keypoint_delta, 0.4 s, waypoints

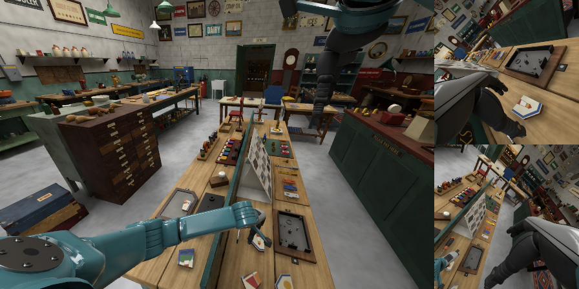R 209 75 313, 0 100 0, 55 0 84, 96, tips 15 -12 123, 21 106 124, 4 106 125. L 155 599 381, 0 100 0, -61 0 -79, 84, tips 15 3 124, 21 -96 125, 4 -96 126. Base. Camera 663, 0 47 88, 100 0 0

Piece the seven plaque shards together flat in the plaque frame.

L501505500503500504497500497t500497500i500502500m500502500
